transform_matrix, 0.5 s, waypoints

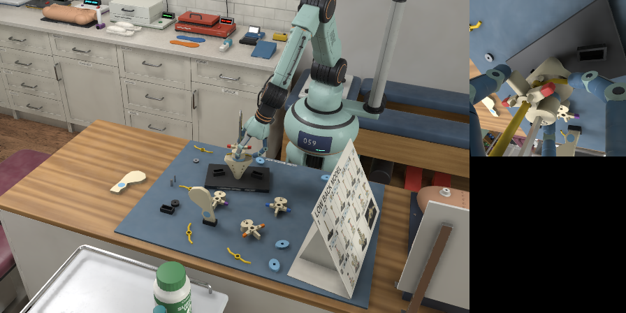R 454 -202 139, 6 -34 -94, 74 65 -19, 82, tips 0 -57 147, 32 18 146, -44 28 147. Base. Camera 1759 187 1054, -78 -26 -57, -33 94 3
matrix: -0.671 0.739 0.056 0.454 0.685 0.647 -0.336 -0.202 -0.285 -0.187 -0.940 0.139; gripper: 0.082; thumb: 0.000 -0.057 0.147; index: 0.032 0.018 0.146; middle: -0.044 0.028 0.147
base: 0.000 0.000 0.000

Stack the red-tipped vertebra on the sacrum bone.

matrix: -0.671 0.739 0.056 0.455 0.684 0.647 -0.336 -0.202 -0.284 -0.187 -0.940 0.140; gripper: 0.114; thumb: 0.000 -0.069 0.147; index: 0.054 0.031 0.147; middle: -0.054 0.032 0.147
